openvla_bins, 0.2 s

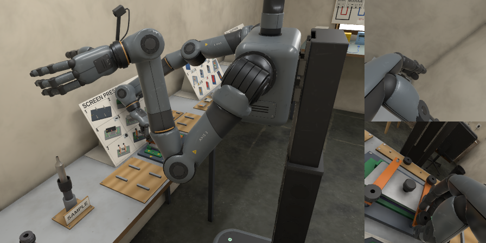R -153 66 1298, 3 88 48, 79 27 -55, 27, tips 17 25 123, 25 69 125, 6 68 125, -13 40 67. L -295 -129 665, -93 2 36, 28 -60 75, 96, tips 17 13 122, 29 -106 123, 6 -107 125, -18 -107 121. Base. Camera 1545, -3 -88 -48

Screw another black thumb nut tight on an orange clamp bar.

128 128 128 128 133 131 46 128 131 129 127 123 128 128 123 128 128 128 128 128 128 128 128 128 128 255 128 128 128 128 128 128 128 128 128 128 128 128 128 128 128
